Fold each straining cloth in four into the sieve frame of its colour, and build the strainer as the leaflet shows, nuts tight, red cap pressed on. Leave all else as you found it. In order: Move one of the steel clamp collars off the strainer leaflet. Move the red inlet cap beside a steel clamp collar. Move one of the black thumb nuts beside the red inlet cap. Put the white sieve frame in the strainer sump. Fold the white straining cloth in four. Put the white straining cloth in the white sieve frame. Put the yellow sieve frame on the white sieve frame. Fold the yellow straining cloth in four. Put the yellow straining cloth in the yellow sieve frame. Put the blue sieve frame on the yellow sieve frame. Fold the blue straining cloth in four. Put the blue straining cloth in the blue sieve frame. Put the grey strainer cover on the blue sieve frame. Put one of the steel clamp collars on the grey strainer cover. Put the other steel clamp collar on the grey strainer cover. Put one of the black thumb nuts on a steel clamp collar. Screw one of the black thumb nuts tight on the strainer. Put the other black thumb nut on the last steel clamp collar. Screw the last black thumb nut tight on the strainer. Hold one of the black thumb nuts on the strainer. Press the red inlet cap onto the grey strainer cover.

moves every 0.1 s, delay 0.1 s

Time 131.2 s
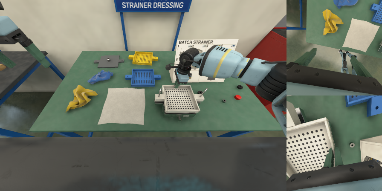C555 R557628355498600499500501600006e605555298 L405557319500600499600500500110e375498248 E500554

R500502500
R500503499
R500503499
R500502500
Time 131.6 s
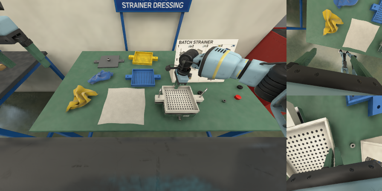C555 R557629355498600499500501600006e604556298 L405557319500600499600500500110e375498248 E500554

R500502500
R500503499
R500503499
R500502500
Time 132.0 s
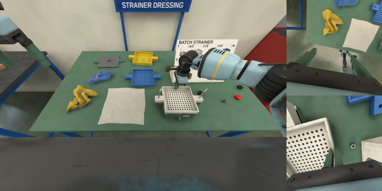C555 R557631355498600499500501600006e604557298 L405557319500600499600500500110e375498248 E500554

R500502500
R500503499
R500503499
R500502500
